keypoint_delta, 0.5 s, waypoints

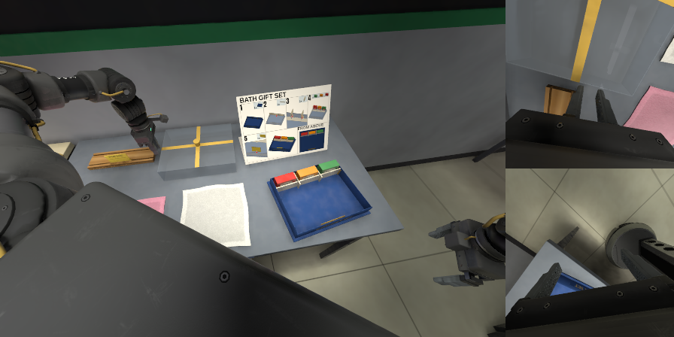R 487 514 87, 0 100 0, -42 0 -91, 110. L -414 572 516, 0 100 0, 21 0 -98, 24. Base. Head 25 54. Camera 679, 0 81 58, 100 0 0

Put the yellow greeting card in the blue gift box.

R500500500 L294499497497501500500501501 B500500500
